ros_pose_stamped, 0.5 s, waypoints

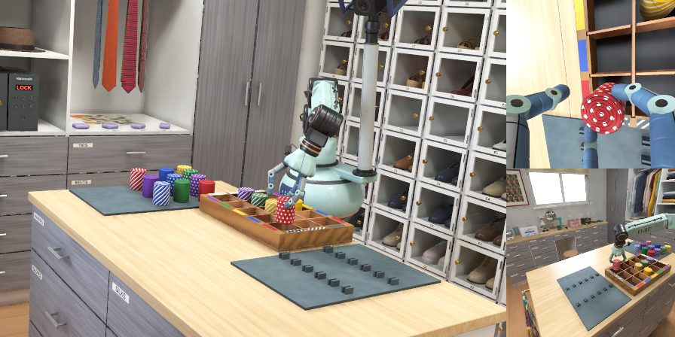R 506 476 140, 31 -24 -92, -74 55 -39, 59, tips 0 -37 147, 32 18 147, -33 19 147. Base. Camera 1680 1922 601, -58 -79 -20, -81 57 10
pose: {position: {x: 0.5061, y: 0.4761, z: 0.1402}, orientation: {x: -0.439, y: 0.876, z: -0.180, w: 0.087}}
gripper: {position: 0.0589}
thumb: {thumb_x: 0.0000, thumb_y: -0.0370, thumb_z: 0.1467}
index: {index_x: 0.0324, index_y: 0.0184, index_z: 0.1467}
middle: {middle_x: -0.0329, middle_y: 0.0191, middle_z: 0.1468}
base: {forward: 0.0000, left: 0.0000, turn_left: 0.000}

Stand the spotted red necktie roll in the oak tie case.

pose: {position: {x: 0.5063, y: 0.4766, z: 0.1038}, orientation: {x: -0.437, y: 0.875, z: -0.185, w: 0.097}}
gripper: {position: 0.0437}
thumb: {thumb_x: 0.0000, thumb_y: -0.0373, thumb_z: 0.1470}
index: {index_x: 0.0244, index_y: 0.0174, index_z: 0.1447}
middle: {middle_x: -0.0248, middle_y: 0.0170, middle_z: 0.1446}
base: {forward: 0.0001, left: 0.0000, turn_left: 0.000}
